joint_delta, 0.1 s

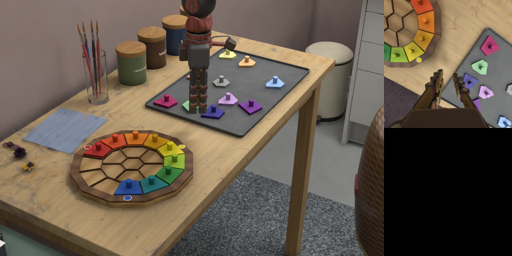R joints 11 23 29 87 1 40 -27, 620 -111 939, 1 1 -100, 26 -96 0, 27. Torso joints 263. Base. Camera 339 1233 1721, 18 -83 -53, -98 -21 0

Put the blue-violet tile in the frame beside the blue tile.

R552494503506493495578500 B500500500
